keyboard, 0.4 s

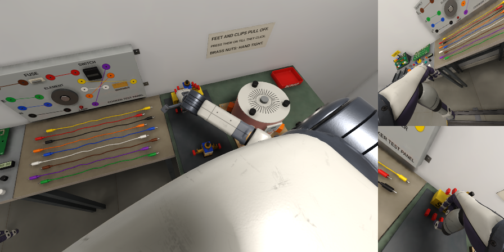R -31 694 500, -3 99 10, -28 -10 95, 14, tips 15 27 124, 15 67 126, 6 43 74, -10 40 66, -21 39 60. L -465 595 -56, 0 100 0, 56 0 -83, 96, tips 15 12 123, 21 -106 124, 4 -106 125, -13 -107 122, -28 -104 102. Base. Head -34 60. Camera 1527, 0 87 50, 100 0 0

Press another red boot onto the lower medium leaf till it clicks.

R> a1 f16 w5
